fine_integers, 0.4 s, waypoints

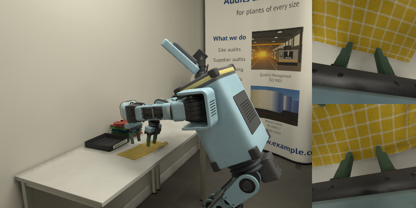R 450 10 49, 20 -3 -98, -13 -99 0, 50. L 564 14 52, -15 2 -99, 15 99 0, 50. Base. Camera -406 1386 616, 50 -85 -19, -87 -50 -4
45009,950,4948,31058,-2067,3242,5010,56430,1400,5228,-2224,-29828,-125,4976,0,0,0

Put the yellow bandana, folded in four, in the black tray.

44777,2314,1499,31084,-2064,3246,5010,56183,316,1736,-2219,-29840,-109,4976,2,1,1
